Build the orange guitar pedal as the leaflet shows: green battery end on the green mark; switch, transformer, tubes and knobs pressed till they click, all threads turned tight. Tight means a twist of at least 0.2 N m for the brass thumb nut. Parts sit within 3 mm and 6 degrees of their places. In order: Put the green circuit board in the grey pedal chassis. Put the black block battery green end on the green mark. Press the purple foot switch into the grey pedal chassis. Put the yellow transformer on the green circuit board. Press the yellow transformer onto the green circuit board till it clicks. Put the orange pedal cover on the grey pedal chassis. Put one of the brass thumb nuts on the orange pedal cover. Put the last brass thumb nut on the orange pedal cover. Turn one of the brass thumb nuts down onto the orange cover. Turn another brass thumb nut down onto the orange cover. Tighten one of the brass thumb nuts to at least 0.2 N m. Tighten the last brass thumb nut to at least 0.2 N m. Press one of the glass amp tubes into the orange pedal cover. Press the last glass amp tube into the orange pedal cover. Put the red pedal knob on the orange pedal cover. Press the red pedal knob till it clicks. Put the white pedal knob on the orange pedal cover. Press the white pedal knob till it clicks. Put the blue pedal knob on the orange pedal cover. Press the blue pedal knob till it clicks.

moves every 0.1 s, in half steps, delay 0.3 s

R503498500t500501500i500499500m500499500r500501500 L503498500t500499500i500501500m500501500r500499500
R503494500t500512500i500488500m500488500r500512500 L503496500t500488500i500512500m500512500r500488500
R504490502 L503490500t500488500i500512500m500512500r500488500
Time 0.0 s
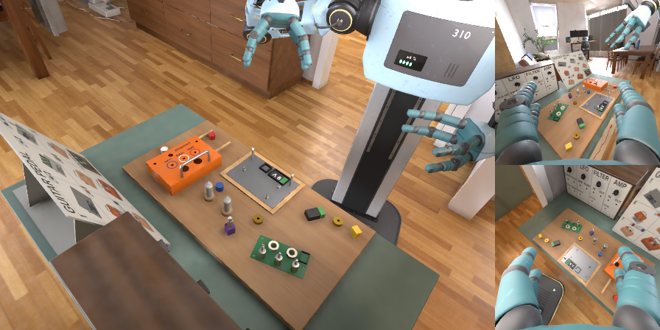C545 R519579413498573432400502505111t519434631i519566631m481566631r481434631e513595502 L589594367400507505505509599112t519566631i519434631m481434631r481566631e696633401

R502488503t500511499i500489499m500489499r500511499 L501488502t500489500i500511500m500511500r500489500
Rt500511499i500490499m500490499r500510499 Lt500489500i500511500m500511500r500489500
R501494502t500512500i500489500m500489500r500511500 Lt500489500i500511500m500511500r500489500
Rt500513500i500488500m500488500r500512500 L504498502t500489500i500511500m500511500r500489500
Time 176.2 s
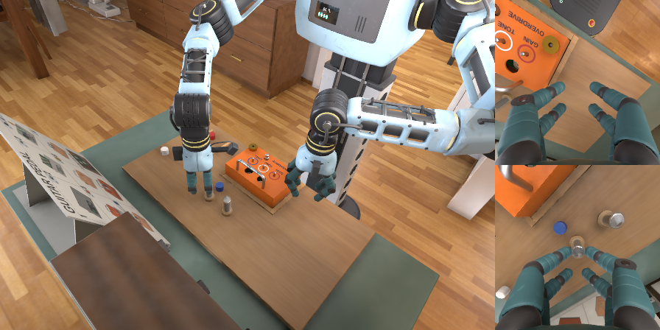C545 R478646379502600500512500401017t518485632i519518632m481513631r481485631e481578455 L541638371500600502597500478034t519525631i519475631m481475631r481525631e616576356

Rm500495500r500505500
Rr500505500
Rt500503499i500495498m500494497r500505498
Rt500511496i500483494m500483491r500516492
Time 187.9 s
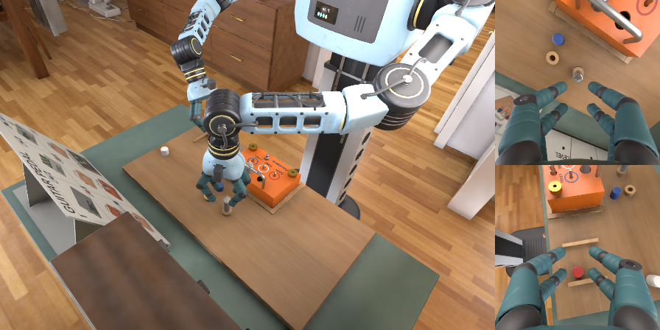C545 R481645438535582454420500439032t518476631i519524631m481524631r481476631e478585536 L493636364500600502597500478029t519522631i519478631m481477631r481523631e569574371

hold
hold
L504498499
L506498498
R504498499
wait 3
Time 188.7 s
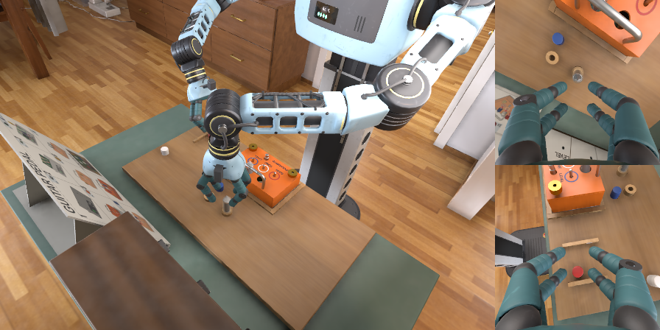C545 R481645438535582454420500439032t518476631i519524631m481524631r481476631e478585536 L493636364500600502597500478029t519522631i519478631m481477631r481523631e569574371

L504522502
L506546501
L506558501
L504556502
L503538500
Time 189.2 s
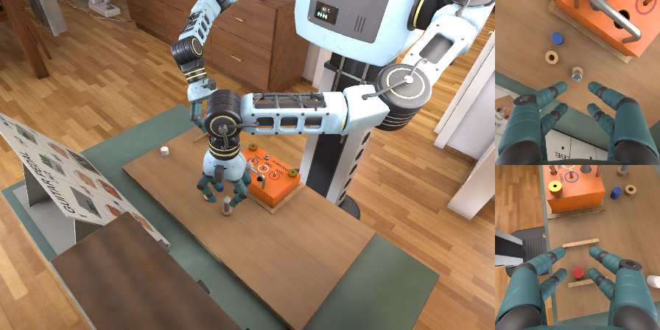C545 R481645438535582454420500439032t518476631i519524631m481524631r481476631e478585536 L493637364501600502597500478029t519522631i519478631m481477631r481523631e569574371

L503520500
L503506500498500501500
Lt500494500i500505500m500505500r500496500
hold
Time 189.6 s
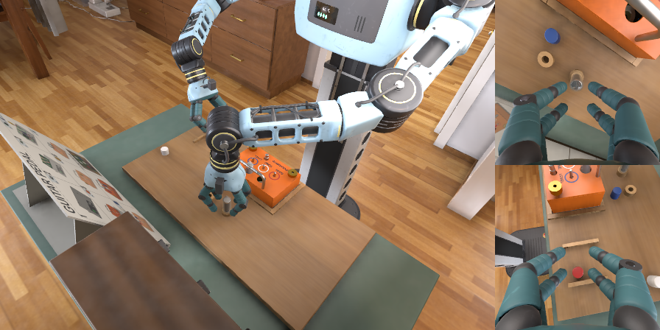C545 R481645437535582454420500439032t518476631i519524631m481524631r481476631e478586536 L494645364501600502597500478029t519522631i519478631m481477631r481523631e568577373

Lt500494500i500505500m500505500r500495500
Lt500494500i500505500m500505500r500496500
Lt500499500i500501500m500505500r500496500
Li500500499m500505500r500496500
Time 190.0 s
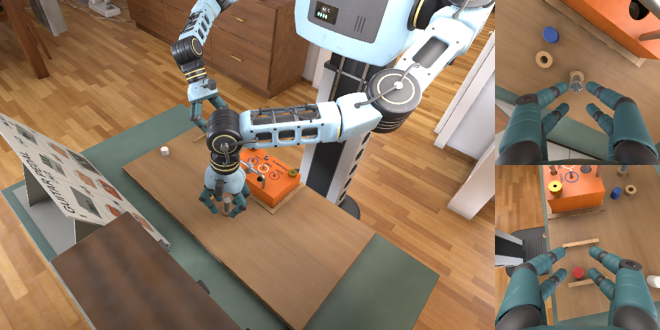C545 R481645438535582454420500439032t518476631i519524631m481524631r481476631e478585536 L494646364500600501597500478022t519518631i519481631m481480631r481521631e568578374

Li500500499m500505500r500496500
Lm500505500r500496500
Lm500505500r500496500
Lm500505500r500496500
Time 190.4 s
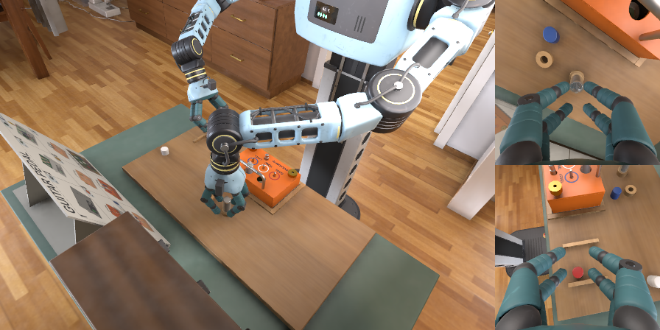C545 R481645438535582454420500439032t518476631i519524631m481524631r481476631e478586536 L494646364500600501597500478019t519516632i519481631m481486631r481516631e568578374

Lm500505500r500496500
Lm500504500r500496500
Lm500503500r500496500
Lr500495500
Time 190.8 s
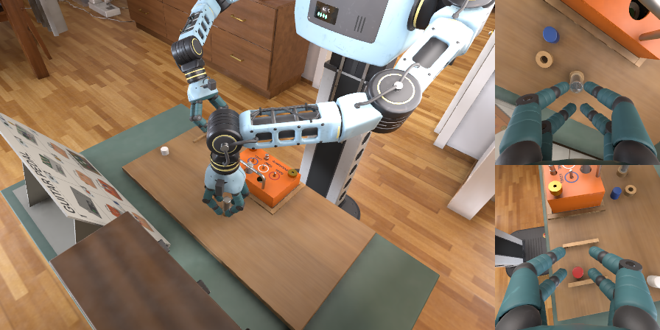C545 R481645438535582454420500439032t518476631i519524631m481524631r481476631e478586536 L494646364500600501597500478019t519516632i519481631m481492631r481511631e568578374

Lt500495498i500506498m500507497r500495497
Lt500487495i500518494m500518490r500484491
Lt500480491i500528487m500528482r500474483
Lt500480490i500530484m500529479r500472481
Li500530484m500529480
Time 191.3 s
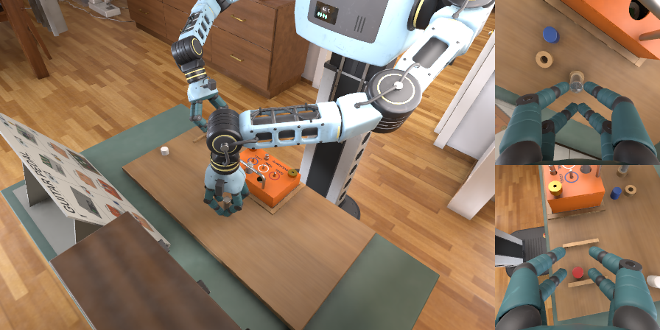C545 R481645438535582454420500439032t518476631i519524631m481524631r481476631e478585536 L494646364500600501597500478018t519516631i519481631m481494632r481507631e568578374

hold
hold
L503478500
L503454500
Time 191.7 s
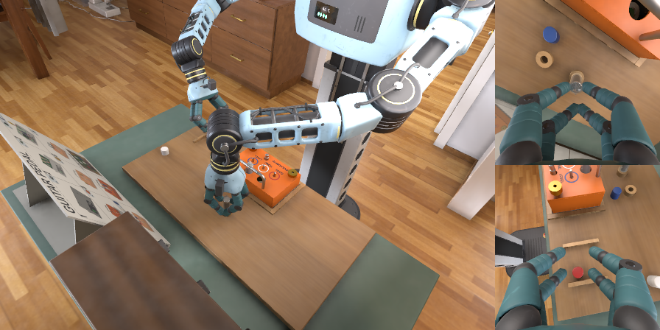C545 R481645438535582454420500439032t518476631i519524631m481524631r481476631e478585536 L494646364500600501597500478014t519513630i519483630m481497631r481506630e568578374

L503430500
L503418500e504464479
L503412500
L507410505500502500500
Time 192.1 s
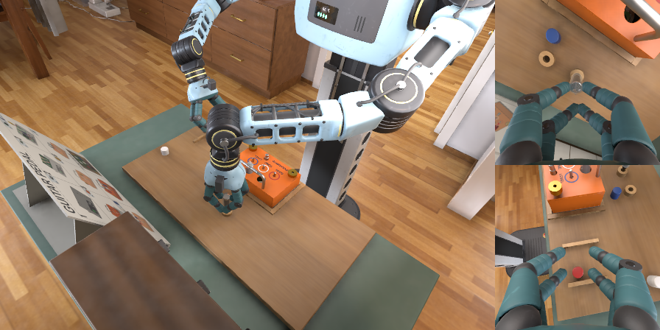C545 R481645437535582454420500439032t518476631i519524631m481524631r481476631e478585536 L493642364500600501597500478014t519513630i519483630m481497631r481506630e569577373

L523416520502516499500
L545426541502532499500
L573450567502554499500
L591474587500568500500
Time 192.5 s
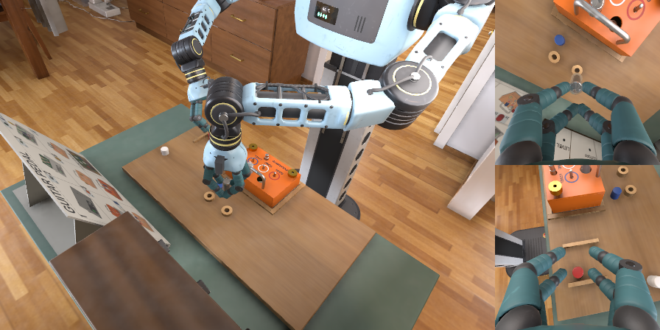C545 R481645438535582454420500439032t518476631i519524631m481524631r481476631e478586536 L494629365500600501597500477014t519513630i519483630m481497631r481506630e570571369

L593506590502570499500
L583532580502560499500e552520479
L556552552503542498500
L533562530
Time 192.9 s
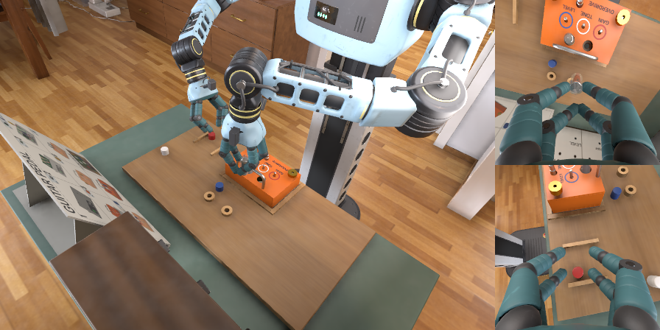C545 R481645437535582454420500439032t518476631i519524631m481524631r481476631e478586536 L502621373500600501589501455014t519513630i519483630m481497631r481506630e578570363

L514562512
L507554505
L504536502
R501498502
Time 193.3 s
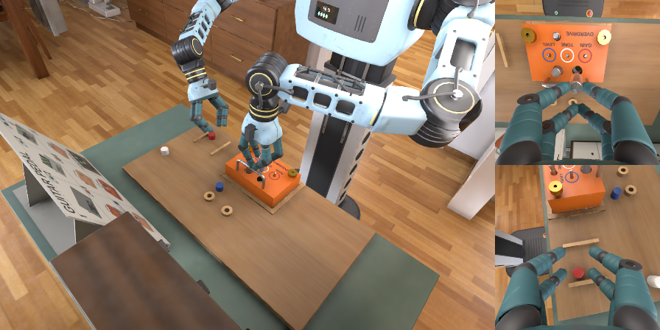C545 R481645438535582454420500439032t518476631i519524631m481524631r481476631e478585536 L512629383500600501574500432014t519513630i519483630m481497631r481506630e585574361

Lt500482492i500531483
hold
hold
hold
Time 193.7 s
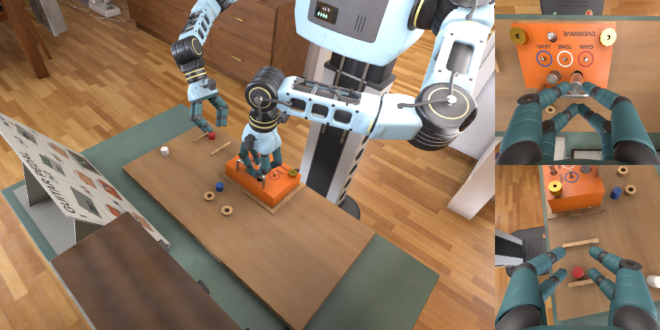C545 R481645438535582454420500439032t518476631i519524631m481524631r481476631e478585536 L513635384501600502573500432014t519513630i519483630m481497631r481506630e586577362

L503500500500500503500
hold
L504502499500500503500
L503506500
L503510500
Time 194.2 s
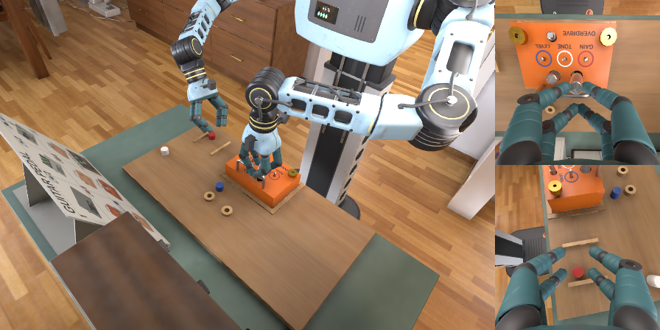C545 R481645438535582454420500439032t518476631i519524631m481524631r481476631e478585536 L513635384500600502573501432014t519513630i519483630m481497631r481506630e586577361

L503514500
L503514500
L503514500
L503514500
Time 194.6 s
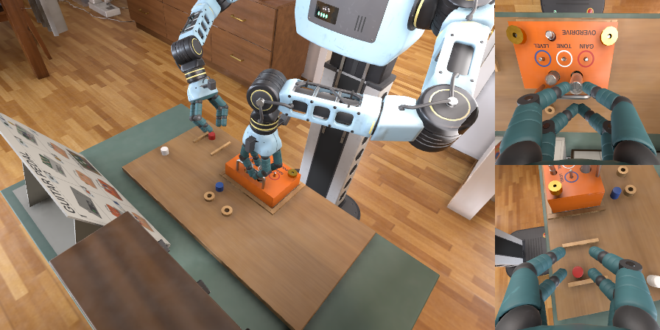C545 R481645438535582454420500439032t518476631i519524631m481524631r481476631e478585536 L513636384500600501573501432014t519513630i519483630m481497631r481506630e587577361

L503514500
L503514500
L503514500
L503514500
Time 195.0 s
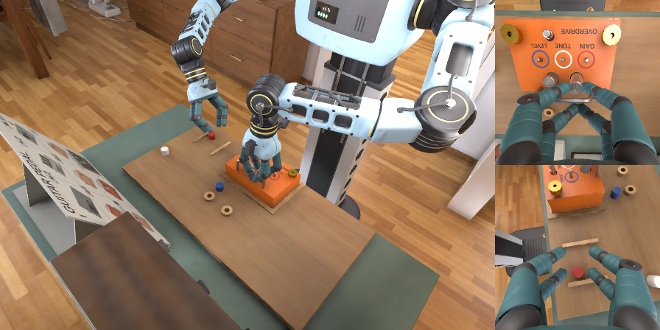C545 R481645438535582454420500439032t518476631i519524631m481524631r481476631e478585536 L513638384500600502573501432014t519513630i519483630m481497631r481506630e587578362

L503514500
L503512500
hold
hold
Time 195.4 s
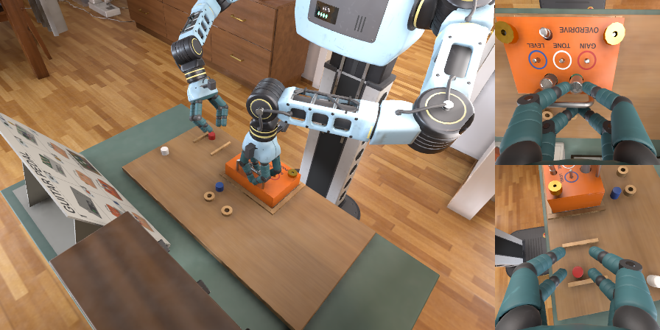C545 R481645438535582454420500439032t518476631i519524631m481524631r481476631e478585536 L513641384500600501573501432014t519513630i519483630m481497631r481506630e587579362

hold
hold
L503504500
L503508500
L503512500
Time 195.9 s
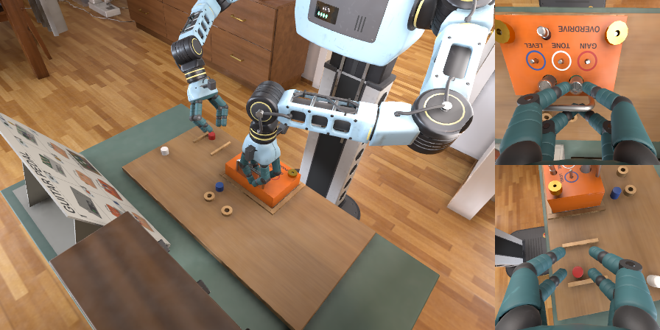C545 R481645438535582454420500439032t518476631i519524631m481524631r481476631e478585536 L513642384500600501573501432014t519513630i519483630m481497631r481506630e587580363

L503514500
L503516500
L503518500
hold
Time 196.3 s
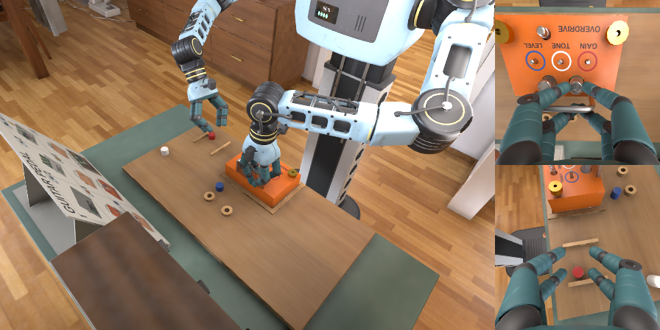C545 R481645438535582454420500439032t518476631i519524631m481524631r481476631e478585536 L513643384500600502573501432014t519513630i519483630m481497631r481506630e587580363

Lt499480490i500529485
L502512499
L502506499
L502502499
L502500499
L503500500
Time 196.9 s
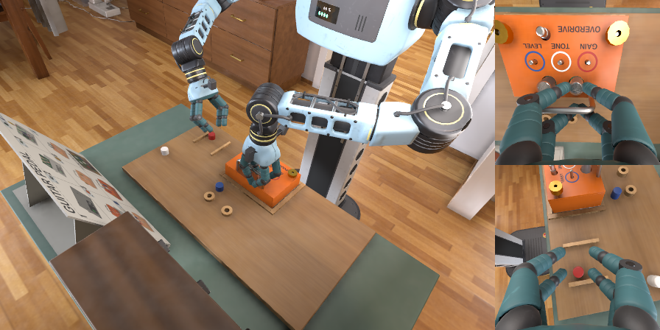C545 R481645438535582454420500439032t518476631i519524631m481524631r481476631e478586536 L513643384500600502573502432014t519513630i519483630m481497631r481506630e586580363

hold
hold
hold
Lt500490496i500516494m500516491r500485492
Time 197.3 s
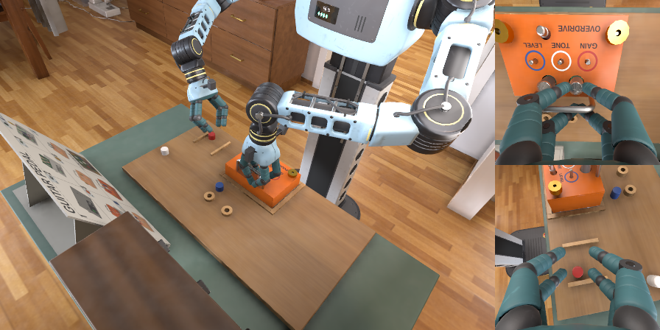C545 R481645438535582454420500439032t518476631i519524631m481524631r481476631e478586536 L513643384500600502573501432014t518513630i519483630m481497631r481506630e587580363

Lt501500500i500500499m500500501r500501500
Lt500502500i500498500m500498500r500502500
Lt500504500i500496500m500496500r500504500
Lt500506500i500494500m500489499r500510500
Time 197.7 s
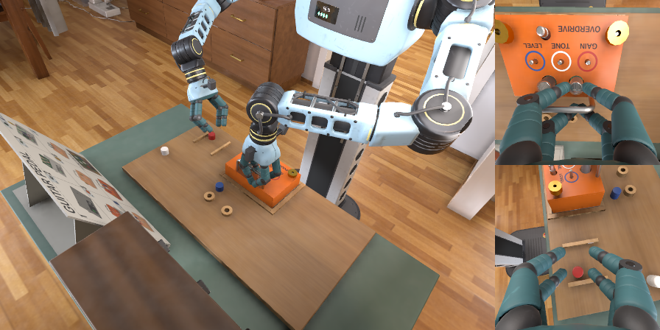C545 R481645438535582454420500439032t518476631i519524631m481524631r481476631e478585536 L513643384500600502573501432015t518513630i519483630m481496631r481506630e587580363

Lt500507501i500494501m500486500
Lt500502501i500498501r500508501
Li500503500
Li500505500
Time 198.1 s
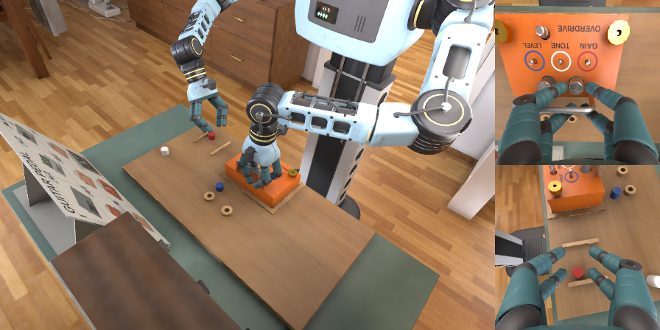C545 R481645438535582454420500439032t518476631i519524631m481524631r481476631e478585536 L513643384500600502573501432026t519519630i519477630m481489631r481514631e587580363

Li500503500
Lr500501500
hold
hold
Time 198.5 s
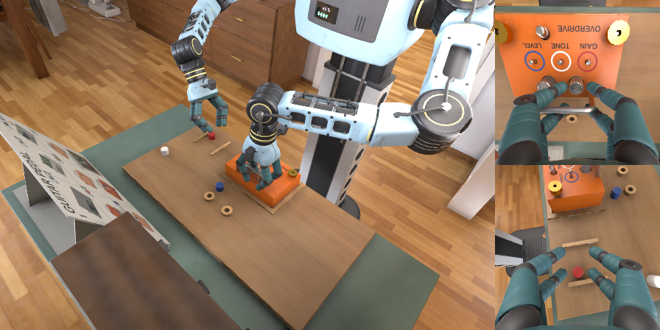C545 R481645438535582454420500439032t518476631i519524631m481524631r481476631e478585536 L513643384500600501573501432025t519520631i519479631m481480631r481519631e587580363

R503516500 L503472500501498502500
R502534499 L506450498503490500500
R502544499 L513440490506468495500
R503542500t500505500i500494500m500495500r500505500 L520448484513442490500
R503528500 L527464476517420489500
R503514500t500505500i500494500m500495500 L532480473521410491500e536502487
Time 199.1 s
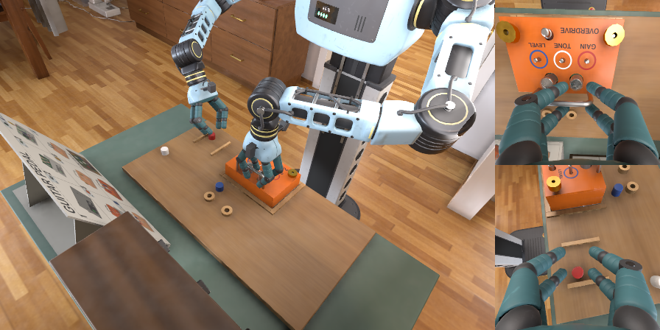C545 R481648437535582454420500439032t518476631i519524631m481524631r481476631e479586536 L513639384499600502575502434025t519520631i519479631m481480631r481520631e587579362

Rt500505500i500496500m500495500r500505500 L533490471522406493500
Rt500505499i500492498m500493498r500507499 L534494468525404496500
Rt500514494i500478490m500479491r500521491 L536496464526404497500
Rt501500500i500501500m500499500r500502500 L536496462526404500500
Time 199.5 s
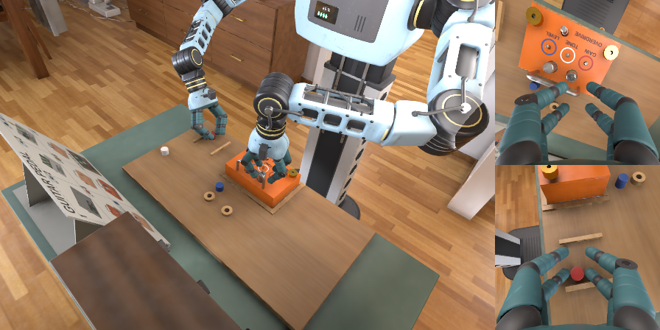C545 R481653437535582454421500439022t518480631i519519631m481520631r481480631e480589535 L516633381502599510594502465025t519520631i519479631m481480631r481520631e591579360

Rt500496502 L538496460525404506500
L538496460525404509500
Ri500505502 L542498460523404513500
Rm500498500r500502500 L542498460521404514500e610492500
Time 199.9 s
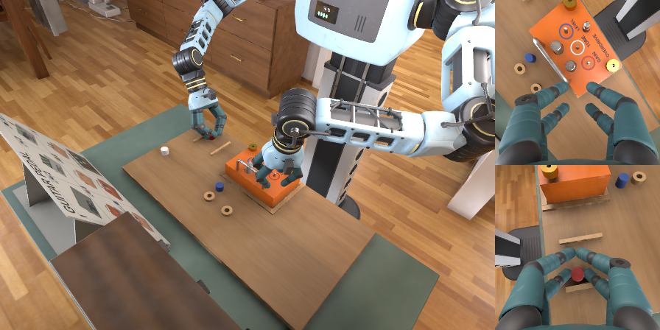C545 R481653437535582454420500439004t519488629i519509628m481517631r481483631e480589535 L522632375492597524597502525025t519520631i519479631m481480631r481520631e601580358

L544496458518404516500
Rr500503500 L545496460518404519500
L548496460514404522500
Rm500497500 L550498461510404523500
